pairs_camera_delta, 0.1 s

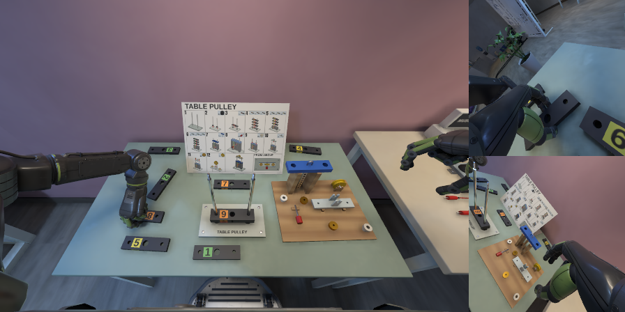R 398 42 365, -1 65 76, -42 -69 59, 53, tips 15 13 124, 23 80 125, 6 81 125, -10 41 66, -22 39 59. L -343 218 638, 3 67 74, 24 -73 65, 34, tips 15 -19 124, 23 -69 125, 7 -66 125, -10 -42 56, -22 -42 51. Base. Head 0 49. Camera 637, 0 -66 -75

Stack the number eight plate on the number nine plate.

R: position x=+0 y=+0 z=+0 grip=+1 thumb thumb_x=+0 thumb_y=+0 thumb_z=+0 index index_x=+0 index_y=+0 index_z=+0 middle middle_x=+0 middle_y=+0 middle_z=+0 ring ring_x=+0 ring_y=-1 ring_z=-1 little little_x=+0 little_y=+0 little_z=+0 | L: position x=+0 y=-1 z=-2 rotation rx=-0.6 ry=+0.0 rz=+0.0 grip=-15 thumb thumb_x=+2 thumb_y=-30 thumb_z=-8 index index_x=-1 index_y=+14 index_z=-4 middle middle_x=-1 middle_y=+14 middle_z=-6 ring ring_x=+0 ring_y=-2 ring_z=-1 little little_x=+0 little_y=+0 little_z=+0 | base forward=+0 left=+0 turn_left=+0.0
